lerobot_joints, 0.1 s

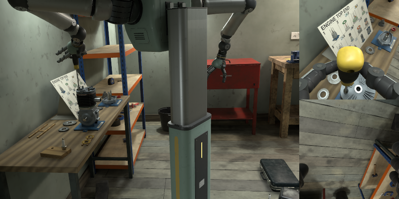R joints 84 137 -120 105 -45 7 6, 95 -634 202, 26 5 -96, 62 76 21, 117, tips 0 -68 145, 23 67 147, 0 67 147, -23 67 147. L joints 110 58 -126 136 -20 -42 -156, 555 127 433, 76 -37 -54, -44 -90 -1, 25, tips 0 22 144, 23 -91 138, 0 -21 146, -23 -92 138. Torso joints 920. Base. Camera -784 1033 596, 64 -72 -27, -76 -65 -5
{"right_j1.pos": 84.1, "right_j2.pos": 136.6, "right_j3.pos": -120.2, "right_j4.pos": 104.7, "right_j5.pos": -44.5, "right_j6.pos": 7.0, "right_j7.pos": 6.1, "right_grip.pos": 93, "right_thumb_x.pos": 0.0, "right_thumb_y.pos": -68.3, "right_thumb_z.pos": 145.1, "right_index_x.pos": 23.0, "right_index_y.pos": 66.6, "right_index_z.pos": 147.1, "right_middle_x.pos": 0.0, "right_middle_y.pos": 66.7, "right_middle_z.pos": 146.7, "right_ring_x.pos": -23.0, "right_ring_y.pos": 67.1, "right_ring_z.pos": 146.8, "left_j1.pos": 110.4, "left_j2.pos": 58.4, "left_j3.pos": -125.9, "left_j4.pos": 136.0, "left_j5.pos": -19.5, "left_j6.pos": -41.8, "left_j7.pos": -155.7, "left_grip.pos": 20, "left_thumb_x.pos": 0.0, "left_thumb_y.pos": 22.4, "left_thumb_z.pos": 144.1, "left_index_x.pos": 23.0, "left_index_y.pos": -91.3, "left_index_z.pos": 138.4, "left_middle_x.pos": 0.0, "left_middle_y.pos": -20.7, "left_middle_z.pos": 146.1, "left_ring_x.pos": -23.0, "left_ring_y.pos": -91.7, "left_ring_z.pos": 138.2, "t1.pos": 919.9, "forward.pos": 0.0, "left.pos": 0.0, "turn_left.pos": 0.0}

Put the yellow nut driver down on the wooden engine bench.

{"right_j1.pos": 84.1, "right_j2.pos": 136.7, "right_j3.pos": -120.3, "right_j4.pos": 104.7, "right_j5.pos": -44.4, "right_j6.pos": 7.1, "right_j7.pos": 6.0, "right_grip.pos": 93, "right_thumb_x.pos": 0.0, "right_thumb_y.pos": -69.2, "right_thumb_z.pos": 145.1, "right_index_x.pos": 23.0, "right_index_y.pos": 65.9, "right_index_z.pos": 147.2, "right_middle_x.pos": 0.0, "right_middle_y.pos": 66.5, "right_middle_z.pos": 147.1, "right_ring_x.pos": -23.0, "right_ring_y.pos": 66.2, "right_ring_z.pos": 146.8, "left_j1.pos": 114.4, "left_j2.pos": 59.8, "left_j3.pos": -124.1, "left_j4.pos": 137.3, "left_j5.pos": -25.2, "left_j6.pos": -39.3, "left_j7.pos": -149.9, "left_grip.pos": 9, "left_thumb_x.pos": 0.0, "left_thumb_y.pos": -3.1, "left_thumb_z.pos": 132.3, "left_index_x.pos": 23.0, "left_index_y.pos": -87.3, "left_index_z.pos": 140.4, "left_middle_x.pos": 0.0, "left_middle_y.pos": 18.3, "left_middle_z.pos": 124.2, "left_ring_x.pos": -23.0, "left_ring_y.pos": -89.5, "left_ring_z.pos": 140.3, "t1.pos": 920.3, "forward.pos": 0.0, "left.pos": 0.0, "turn_left.pos": 0.0}
